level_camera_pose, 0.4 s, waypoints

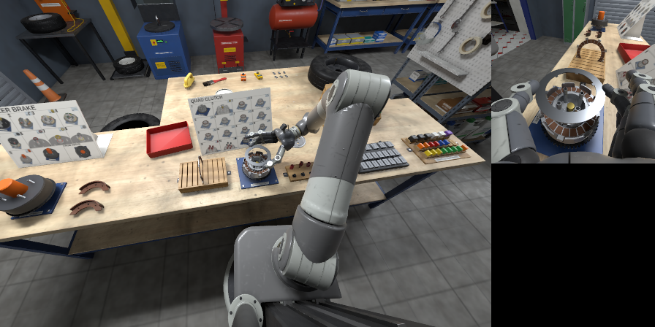R 63 607 483, -86 32 -39, -41 0 91, 113, tips 0 -73 176, 30 98 174, 0 63 178, -30 100 175. Camera 745, 0 82 58, 100 0 0
R516652371414532461459500591113t500500500i500500500m500500500r500500500

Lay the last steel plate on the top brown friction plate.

R516658371414532461459500591099t500506501m500491500
